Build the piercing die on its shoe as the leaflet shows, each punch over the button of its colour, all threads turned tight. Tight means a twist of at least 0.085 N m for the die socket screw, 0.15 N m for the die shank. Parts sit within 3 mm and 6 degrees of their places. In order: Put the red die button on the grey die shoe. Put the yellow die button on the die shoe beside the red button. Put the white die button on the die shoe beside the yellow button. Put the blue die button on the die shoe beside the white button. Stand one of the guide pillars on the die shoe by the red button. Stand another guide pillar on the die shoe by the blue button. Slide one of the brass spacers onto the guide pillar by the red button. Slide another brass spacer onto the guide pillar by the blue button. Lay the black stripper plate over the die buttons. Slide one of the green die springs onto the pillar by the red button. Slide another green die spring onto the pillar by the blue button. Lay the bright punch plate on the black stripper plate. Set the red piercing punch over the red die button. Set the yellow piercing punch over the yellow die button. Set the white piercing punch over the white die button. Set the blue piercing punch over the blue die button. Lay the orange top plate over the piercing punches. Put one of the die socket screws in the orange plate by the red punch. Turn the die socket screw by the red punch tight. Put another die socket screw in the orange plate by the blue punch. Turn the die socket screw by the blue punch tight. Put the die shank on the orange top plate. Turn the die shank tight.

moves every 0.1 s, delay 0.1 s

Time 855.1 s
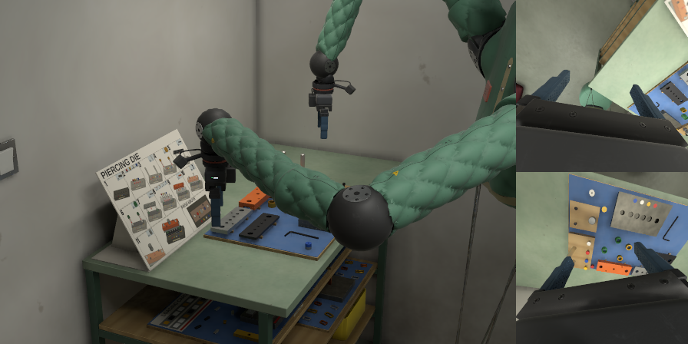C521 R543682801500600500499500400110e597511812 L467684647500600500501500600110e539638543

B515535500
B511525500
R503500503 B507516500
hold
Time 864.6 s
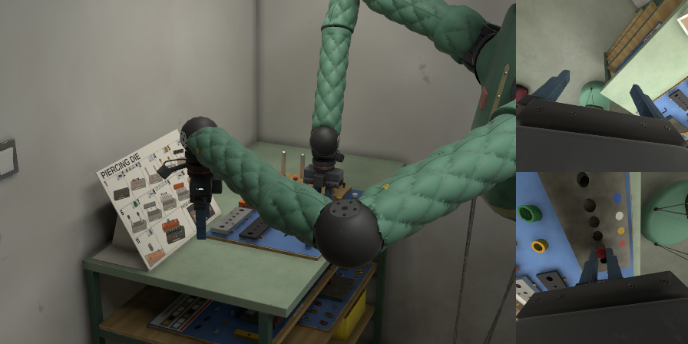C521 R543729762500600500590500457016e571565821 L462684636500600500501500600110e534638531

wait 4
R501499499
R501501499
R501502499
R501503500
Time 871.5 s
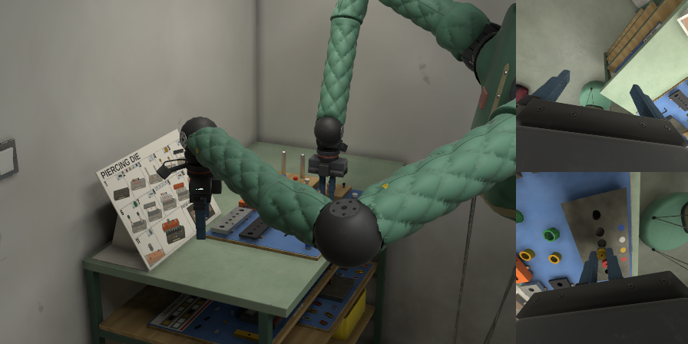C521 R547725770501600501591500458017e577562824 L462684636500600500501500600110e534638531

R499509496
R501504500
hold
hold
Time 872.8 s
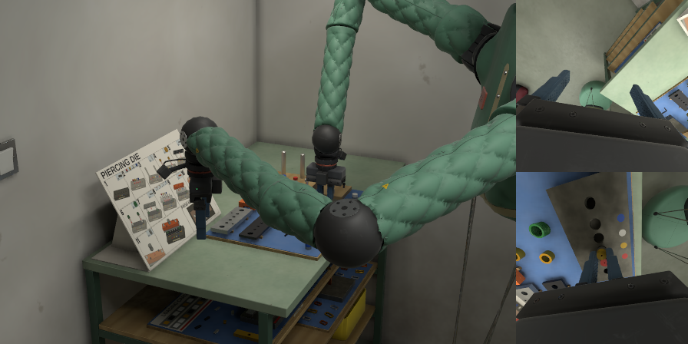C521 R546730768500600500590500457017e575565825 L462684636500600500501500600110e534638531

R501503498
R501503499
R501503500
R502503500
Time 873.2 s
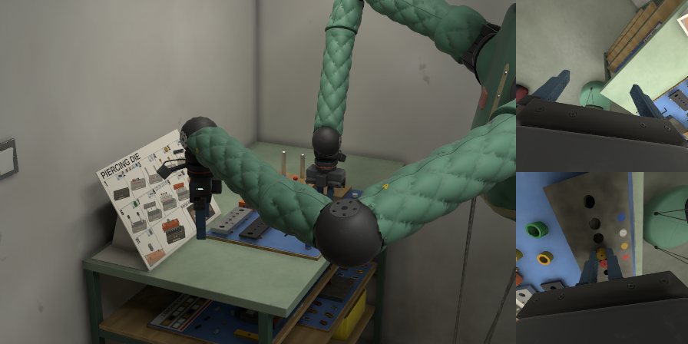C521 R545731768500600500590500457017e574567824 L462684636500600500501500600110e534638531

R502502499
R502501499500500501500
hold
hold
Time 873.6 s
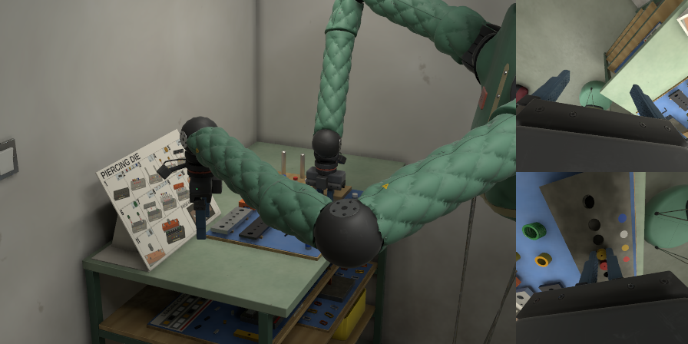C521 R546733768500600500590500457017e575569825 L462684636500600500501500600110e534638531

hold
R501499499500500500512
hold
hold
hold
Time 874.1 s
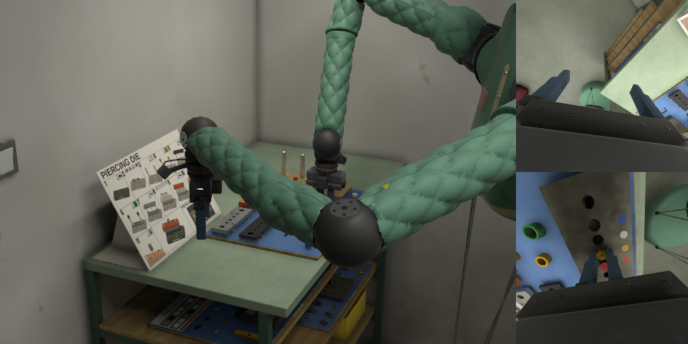C521 R546733768500600500590500457028e575569825 L462684636500600500501500600110e534638531

hold
hold
R501494500
R502489500
R505482504
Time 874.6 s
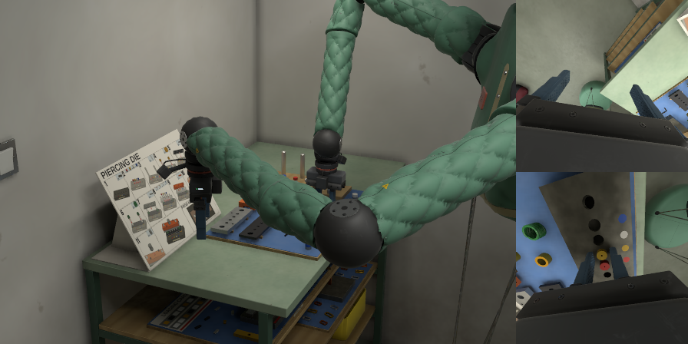C521 R545732768500600500590500457029e576567825 L462684636500600500501500600110e534638531

R510479510
R517484522
R524492532500500500503
R528497538e519488506
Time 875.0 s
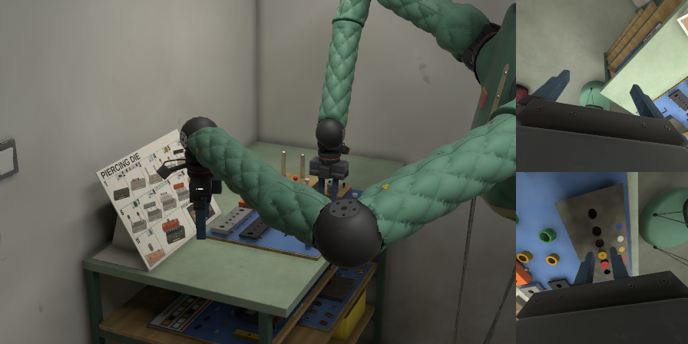C521 R551725775499600500590500457029e587560830 L462684635500600500501500600110e534638531

R529499540500500499504e516488504
R529500540501500499500e514489503
R529500539e511489501
R529500538e507489499
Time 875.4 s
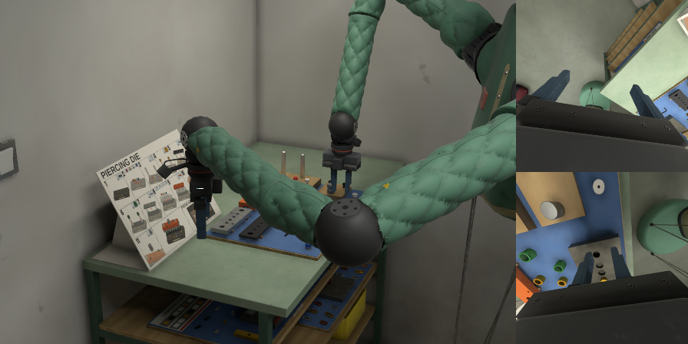C521 R563726792500600499590500457033e598555833 L462684636500600500501500600110e534638531

R527501536e503490498
R522506530
R516512520
R510513510
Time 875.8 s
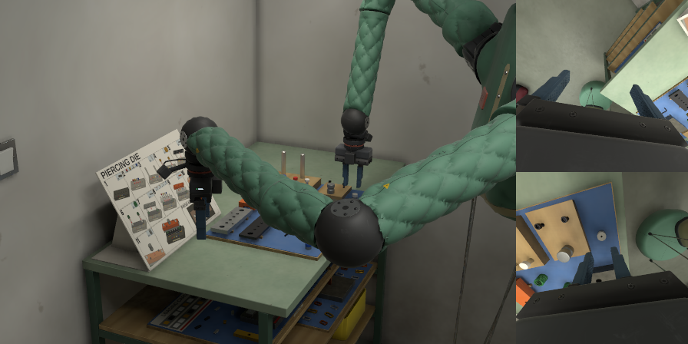C521 R572728806500600500590500457033e603554835 L462684635500600500501500600110e534638531

R504509503
R501504500
hold
hold
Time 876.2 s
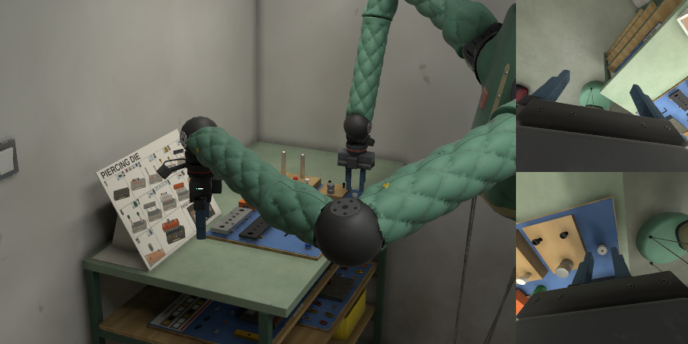C521 R574732808500600500590500457033e604557837 L462684636500600500501500600110e534638531

hold
R502498499
hold
hold
R502503499
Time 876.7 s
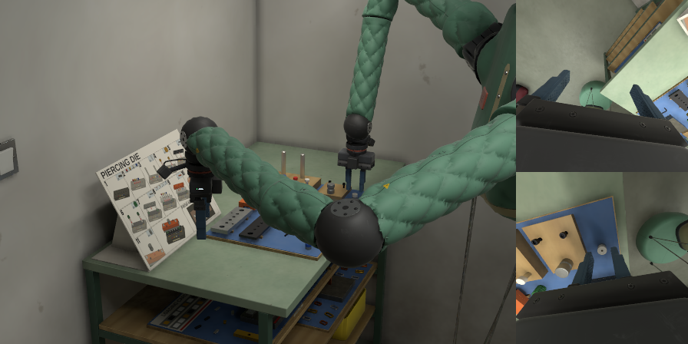C521 R574732808500600500590500457033e604557837 L462684636500600500501500600110e534638531

R503508499
R503511499
R501510499
R501505499
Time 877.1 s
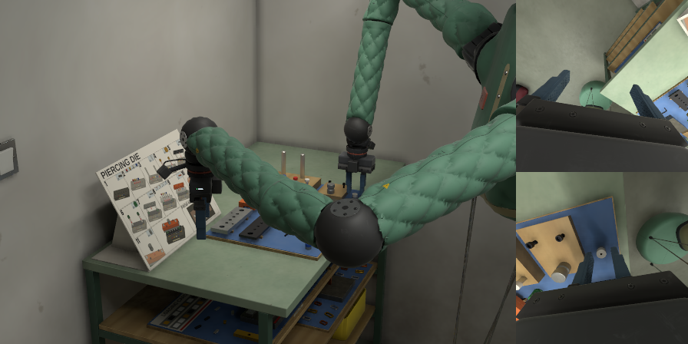C521 R574736807500600500590500457033e605563839 L462684636500600500501500600110e534638531

hold
R501498499
hold
R502498499500500500468
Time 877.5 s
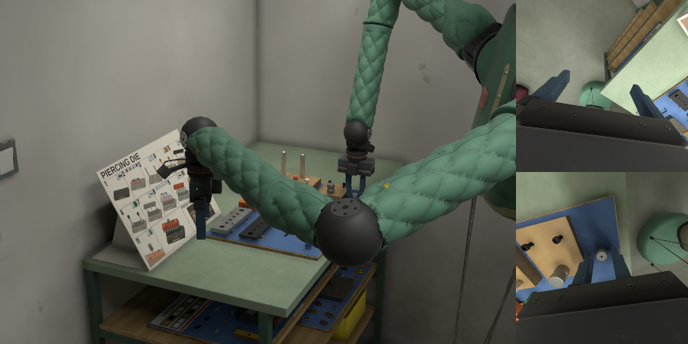C521 R574737808500600500590500457033e606564839 L462684636500600500501500600110e534638531

hold
hold
hold
hold
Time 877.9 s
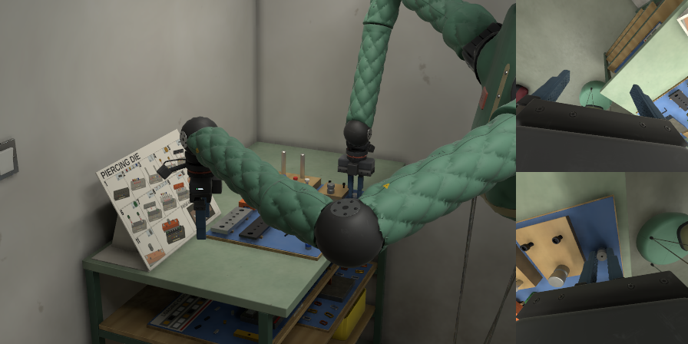C521 R574737808500600500590499457017e606564839 L462684636500600500501500600110e534638531

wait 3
R501494499
R500488498
R497479493
R492474486
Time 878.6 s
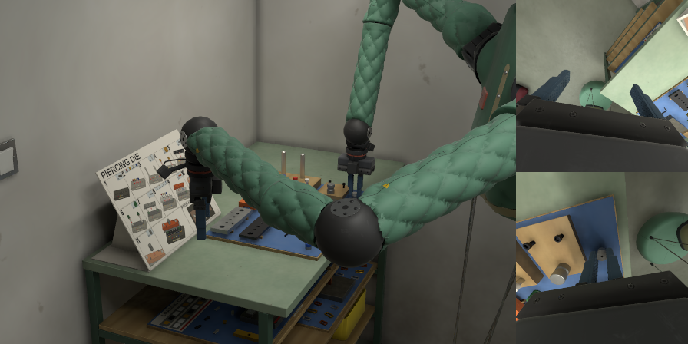C521 R574734807500600500590500457017e604559837 L462684636500600500501500600110e534638531

R483478473
R475486464
R472491459e470507489
R470492457e467509488
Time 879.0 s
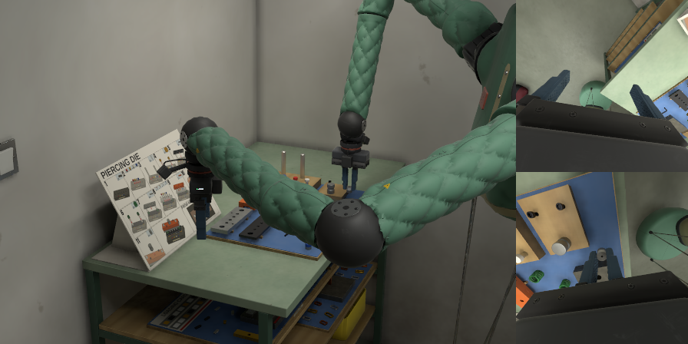C521 R567727798500600500590500457017e600556834 L462684635500600500501500600110e534638531

R470493457e465508486
R472493460e463507483
R479499467e467512485
R485506475e470515488
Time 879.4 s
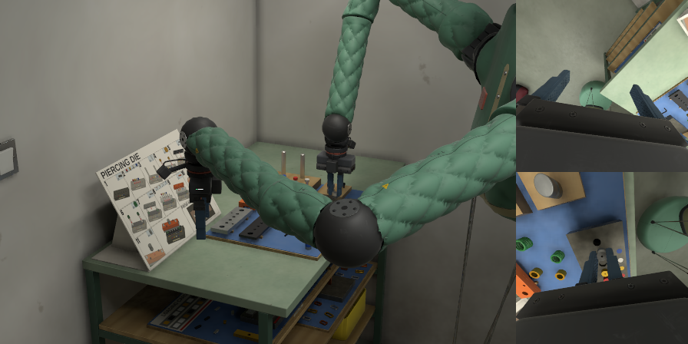C521 R552725779501600500590499457017e586560829 L462684636500600500501500600110e534638531

R493511486e477516492
R497509495e484512494
R501505500e490507496
R502500500500500501500e491503495
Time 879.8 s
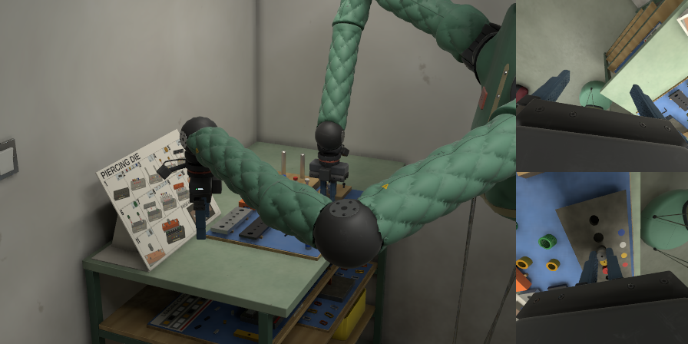C521 R548729774501600500590499457017e582565828 L462684636500600500501500600110e534638531

R502498499e490501494
Re490501494
hold
hold
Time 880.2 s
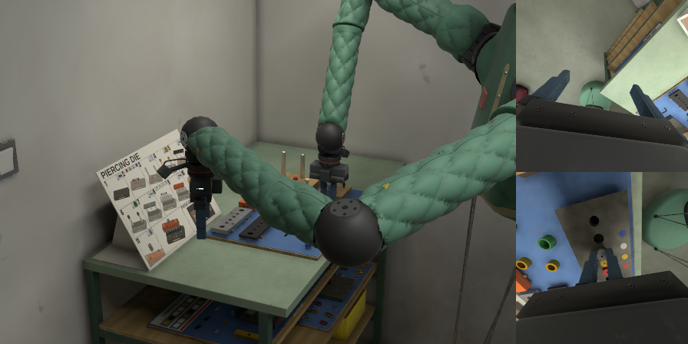C521 R548729774500600500590500457017e582565828 L462684635500600500501500600110e534638531

hold
hold
hold
R501499499
R501501499
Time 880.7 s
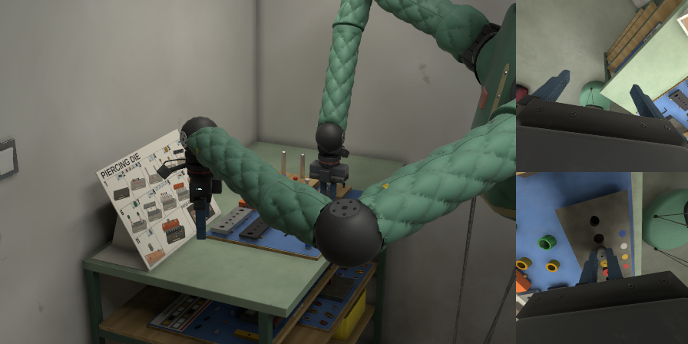C521 R548730774500600500590500457017e582565828 L462684636500600500501500600110e534638531

R501502499
R502503499
R502503499
R501503499
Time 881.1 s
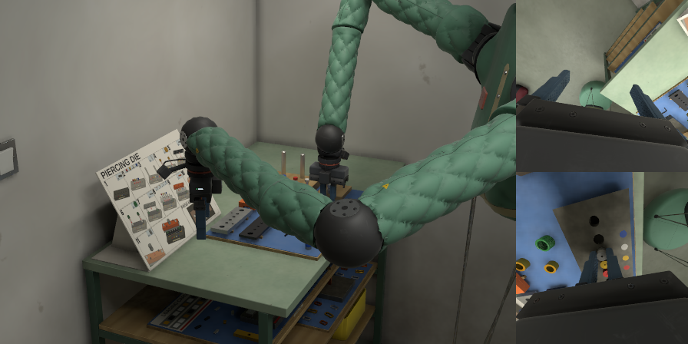C521 R548731774500600500590500457017e581567828 L462684636500600500501500600110e534638531

R501502499
R502502499
R502501500
R501500500
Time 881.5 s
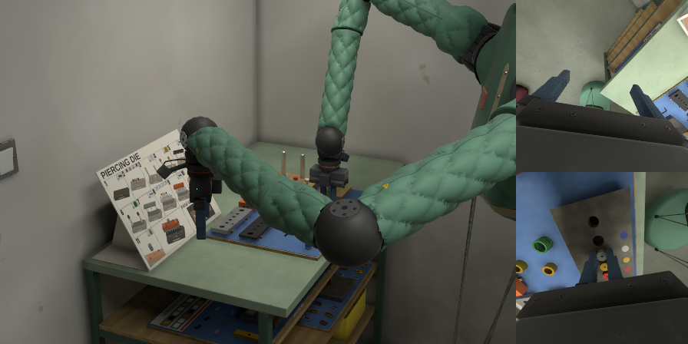C521 R548733774500600500590500457017e580568829 L462684636500600500501500600110e534638531

hold
R501499499
hold
R501499499500500500512
hold
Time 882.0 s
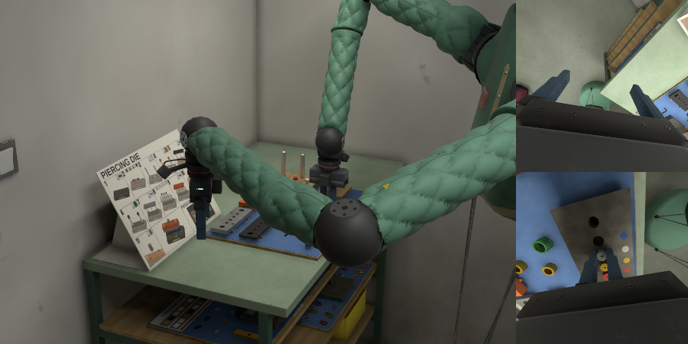C521 R548733774500600500590500457017e580568828 L462684636500600500501500600110e534638531

hold
hold
hold
hold
R501494499
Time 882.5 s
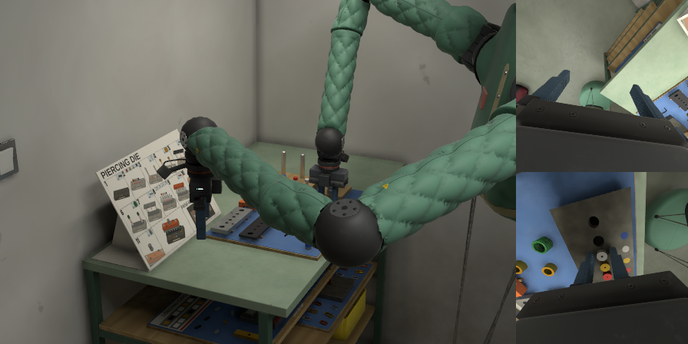C521 R548733774500600500590500457029e580568828 L462684636500600500501500600110e534638531

R501489498
R500483494
R498479488
R494482475
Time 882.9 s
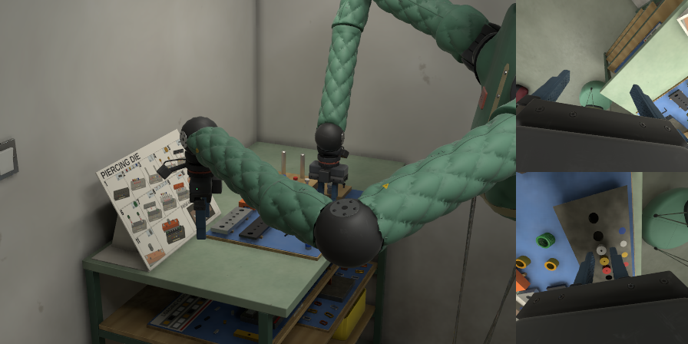C521 R548728772500600500590500457029e581565828 L462684636500600500501500600110e534638531

R490489463500500500503
R487495455
R486498453500500500504
R487499454
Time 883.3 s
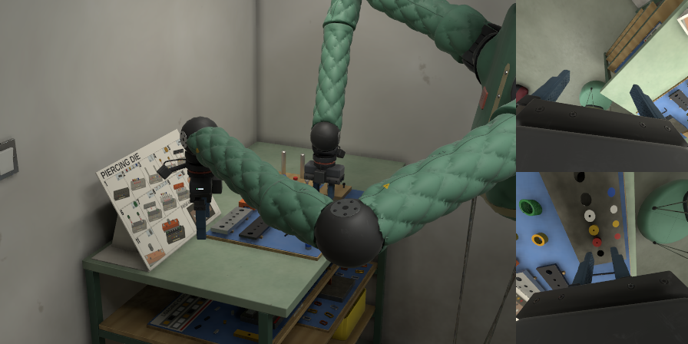C521 R542725754500600500590500457033e569564819 L462684635500600500501500600110e534638531

R488498456
R491498463
R493498469
R495498479
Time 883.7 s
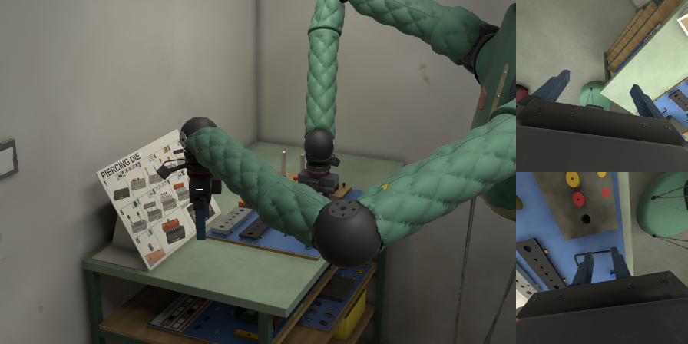C521 R537724738500600500590500457033e557567810 L462684636500600500501500600110e533638531

R497499487
R499499493
hold
hold
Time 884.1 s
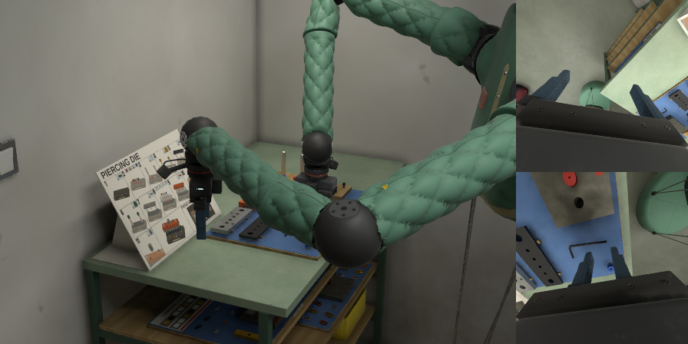C521 R535725735500600500590500457033e554567807 L462684636500600500501500600110e534638531

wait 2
R501498500 L501500499
Re496500494 L501502499e497506506
R501498499 L501505499e497509506
R502498499e498502495 L501506499e497510505
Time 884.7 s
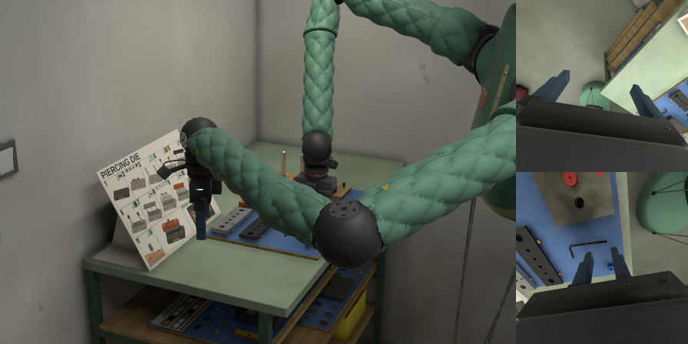C521 R535724735500600500590500457033e554567807 L462684636500600500501500600110e534638531

Re498502495 L501507499e498510505
Re499503495 L502509499e498513505
Re500503496 L502511499e498515505
Re501504496 L501512499e497516506
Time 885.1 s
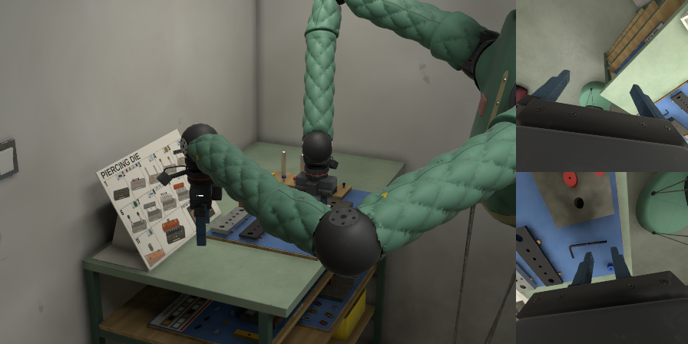C521 R535724735500600500590500457033e557568808 L462689636500600500501500600110e534644531

Re501503496 L501513499e497517506
Re502504496 L501516499e498520506
R501498499e503505497 L501516499e498520505
Re504505497 L501518499e497521505
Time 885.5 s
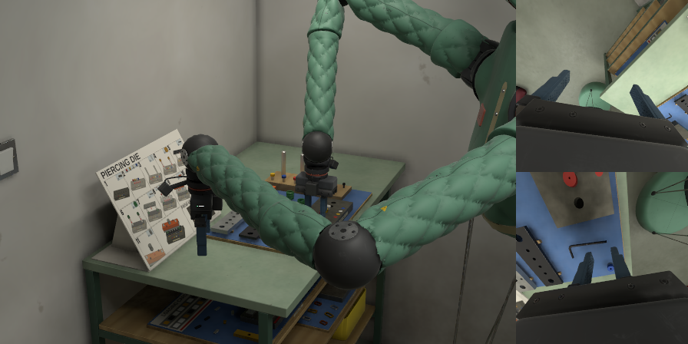C521 R535724735500600500590500457033e560569808 L462696636500600500501500600110e534651531

Re505506497 L501519499e497522505
Re506507498 L501520499e498524505
Re506507498 L501520499e498524505
Re506507498 L501520499e498523505
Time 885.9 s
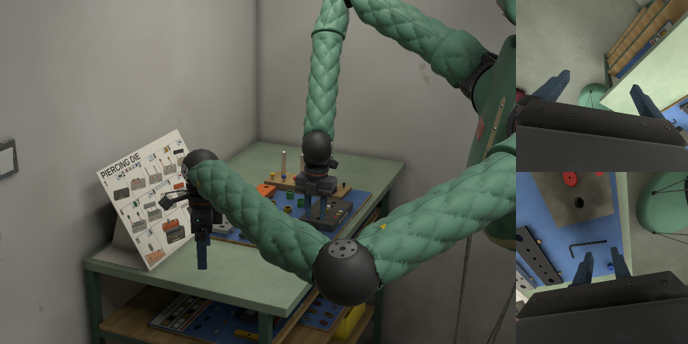C521 R535724735500600500590500457033e565570809 L462705636500600500501500600110e534659531

Re506508498 L502522499e498524505
Re507509498 L501522499e498524505
Re507509499 L501521499e498524505
Re507510499 L501523499e498525505
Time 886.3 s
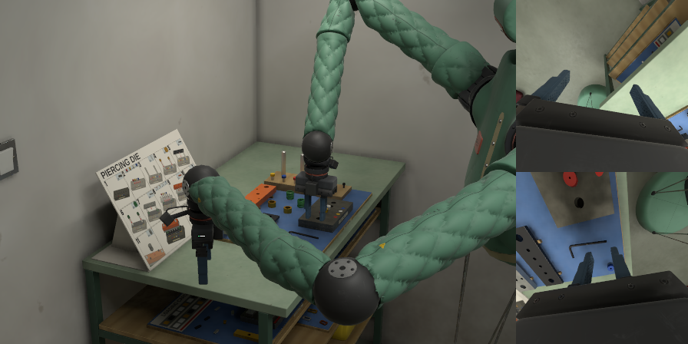C521 R535724735500600500590500457033e569572810 L462713635500600500501500600110e534666531

Re508511500 L501521500e498524505
Re508512500 L501519499e498523505
Re508512500 L501519499e498523505
Re508512500 L501519499e498523505
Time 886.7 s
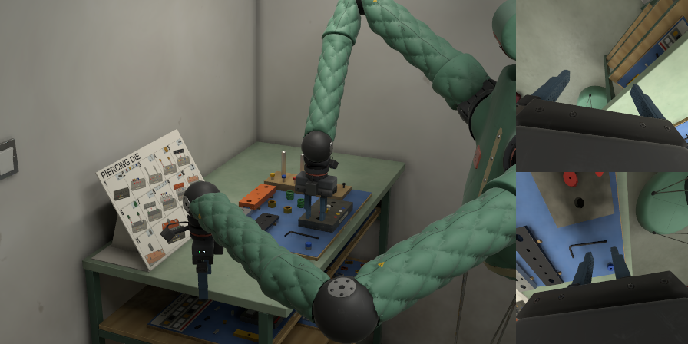C521 R535724735500600500590500457033e577576811 L462724635500600500501500600110e534678531

Re508513501 L501520499e498523505
Re508514501 L501519499e498522505
Re508514501 L501517499e498521505
Re508515501 L501517499e498522505
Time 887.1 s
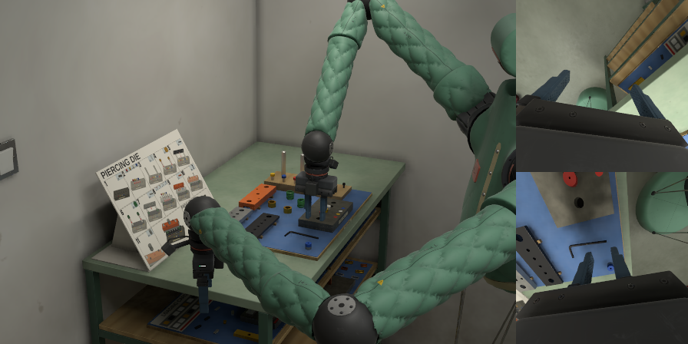C521 R535724735500600500590500457033e583581813 L462733635500600500501500600110e534687532

R501499499e507515501 L501516499e498521504
Re507515500 L501515500e497520504
Re506514500 L501513500e497518505
Re503512500 L501511499e498516505
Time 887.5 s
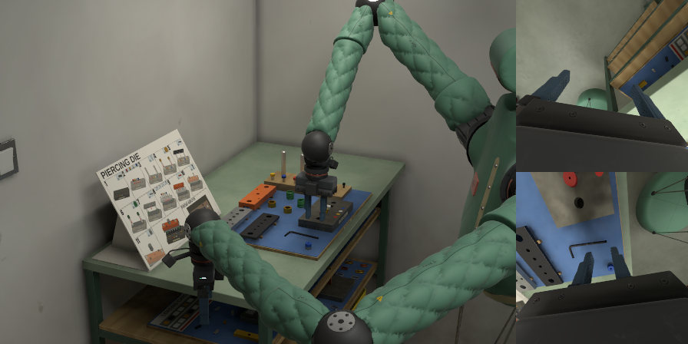C521 R535724735500600500590500457033e588584814 L462739636500600500501500600110e533693531

Re500510500 L501509499e498513504
Re499510499 L501509499e498512504
R501500499 L501507499e498510504
L501505499e498508504
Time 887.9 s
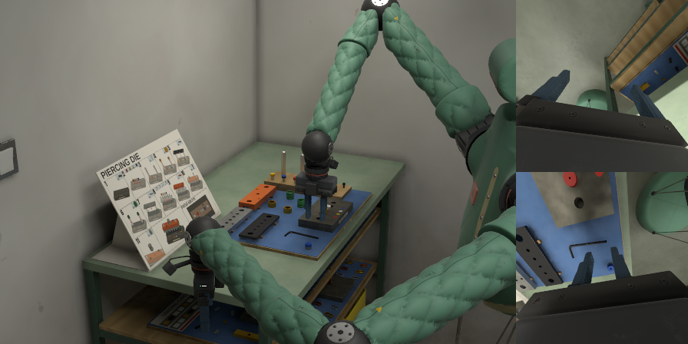C521 R535724735500600500590500457033e592589815 L462745636500600500501500600110e533699532

L501503499e498505504
L501501499e498505505
hold
hold
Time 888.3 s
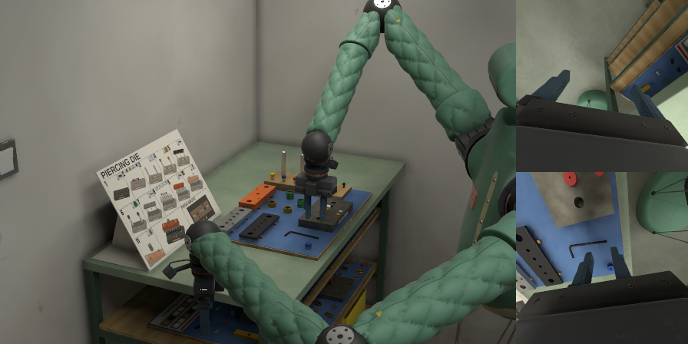C521 R535724735500600500590500457033e593589815 L462746635500600500501500600110e533700531

hold
R500500494e487506497
R498500487e481511497
R494501477e471514492
